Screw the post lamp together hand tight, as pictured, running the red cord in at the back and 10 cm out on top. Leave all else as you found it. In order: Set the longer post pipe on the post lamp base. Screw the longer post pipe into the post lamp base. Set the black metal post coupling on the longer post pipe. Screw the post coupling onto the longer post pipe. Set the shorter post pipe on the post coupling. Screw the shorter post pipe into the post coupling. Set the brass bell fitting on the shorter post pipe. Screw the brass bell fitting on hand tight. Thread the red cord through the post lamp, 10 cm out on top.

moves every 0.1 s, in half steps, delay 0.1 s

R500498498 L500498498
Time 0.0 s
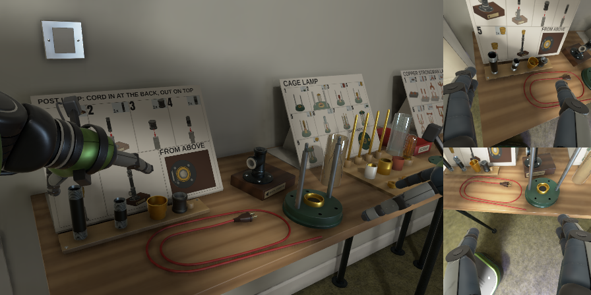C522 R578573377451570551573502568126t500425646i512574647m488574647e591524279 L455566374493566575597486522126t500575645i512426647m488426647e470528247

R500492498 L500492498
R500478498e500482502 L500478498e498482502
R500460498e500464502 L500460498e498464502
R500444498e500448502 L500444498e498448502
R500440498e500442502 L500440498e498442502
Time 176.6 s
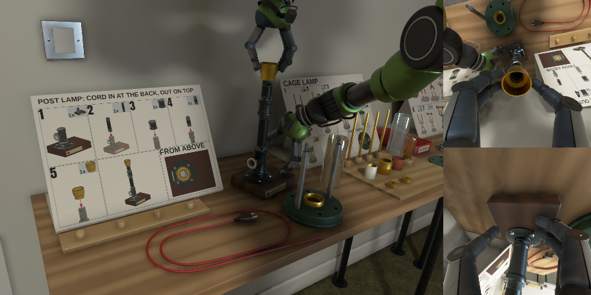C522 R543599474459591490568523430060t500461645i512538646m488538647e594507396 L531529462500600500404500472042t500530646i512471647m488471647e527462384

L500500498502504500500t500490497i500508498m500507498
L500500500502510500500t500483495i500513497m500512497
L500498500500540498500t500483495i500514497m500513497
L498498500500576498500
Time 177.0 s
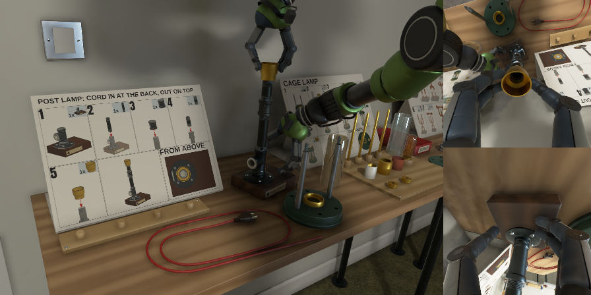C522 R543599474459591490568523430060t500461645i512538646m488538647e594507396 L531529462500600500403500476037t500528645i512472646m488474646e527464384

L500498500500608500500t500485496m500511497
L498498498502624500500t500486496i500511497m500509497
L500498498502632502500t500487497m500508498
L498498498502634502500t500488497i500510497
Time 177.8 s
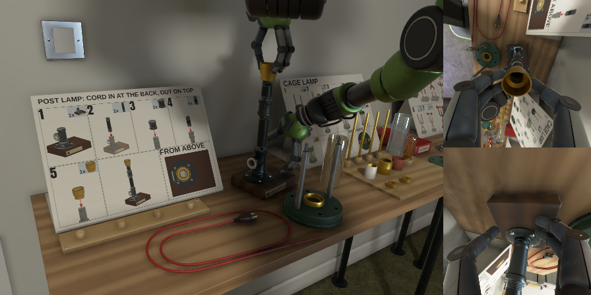C522 R543599474459591490568523430060t500461645i512538646m488538647e594507396 L532529462501600499449501586037t500528645i512473647m488474646e522489366

L498498500502596500500i500508498
L498498500502556500500m500506499
L498498500t500491498
hold
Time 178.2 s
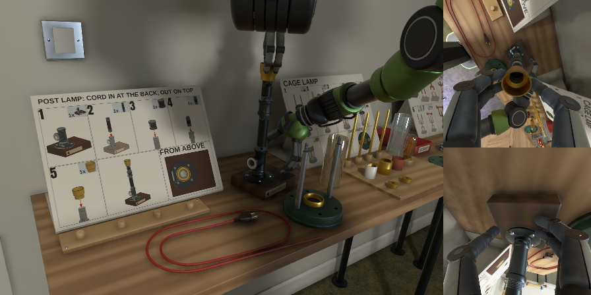C522 R543599474459591490568523430060t500461645i512538646m488538647e594507396 L532529462500600500496500600038t500528645i512472647m488473646e517494362

Li500508498
Lt500492498
Lt500494499i500506499m500505499
L500498500500496500500t500498500i500502500m500502500
L500498498500488500500t500501500i500499500m500499500
L500500498500454500500t500502500i500498500m500498500
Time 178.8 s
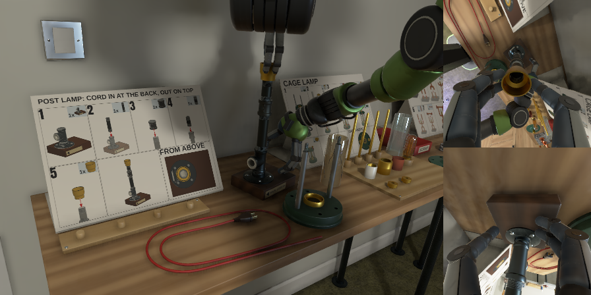C522 R543599474459591490568523430059t500461645i512538646m488538647e594507396 L532529462500600500497500600039t500528645i512472647m488473647e517494362

L500500498500418500500t500503500i500497500m500497500
L500500498500388500500t500504500i500496500m500496500
L500500500500374500500
L500500500500368502500m500497500
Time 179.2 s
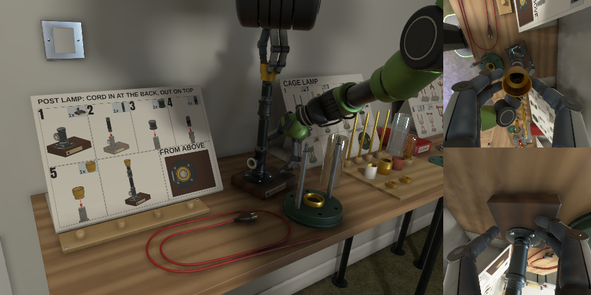C522 R543599474459591490568523430060t500461645i512538646m488538647e594507396 L531529462501600499464501593045t500532645i512469647m488470647e520492364

L498498502500366502500
L498498502500366502500
L498498500500366502500
L498498500500366502500
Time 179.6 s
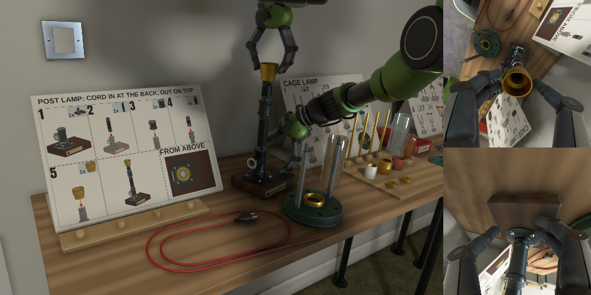C522 R543599474459591490568523430060t500461645i512538646m488538647e594507396 L532529462501600499412502547049t500534645i512467647m488467647e524483371

Ri500518501 L498496498501372504500
L495496497501406504500
L495496497498444502500
hold
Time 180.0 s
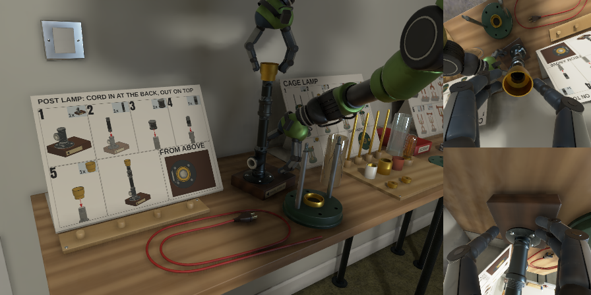C522 R543599474459591490568523430060t500461645i512538646m488538647e594507396 L532529462501600500402501482049t500534645i512467647m488467647e527467382

hold
L500500498500498500500
L500498498
hold
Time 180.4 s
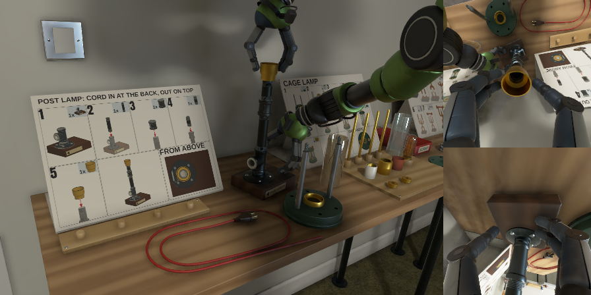C522 R543599474459591490568523430060t500461645i512538646m488538647e594507396 L531529462500600500404500472049t500534645i512467647m488467647e527463384

hold
hold
Lt500496500i500505500m500505500
L500500500500502500500t500495500
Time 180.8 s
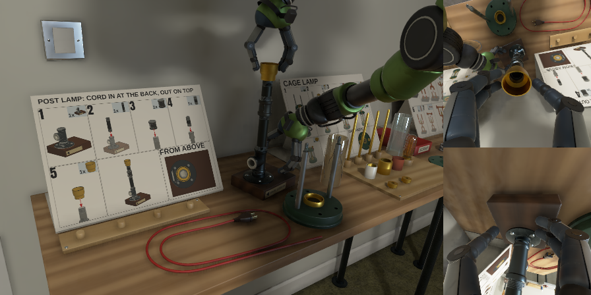C522 R543599474459591490568523430060t500461645i512538646m488538647e594507396 L531529462500600500404500472049t500534645i512467647m488467647e527464384

L500500500500504500500t500495500i500506500m500505500
Ri500517502 Lt500496499i500503499m500503499
L500500498500504500500t500489497i500508498m500509498
L500500498500510500500t500482494i500513496m500514496
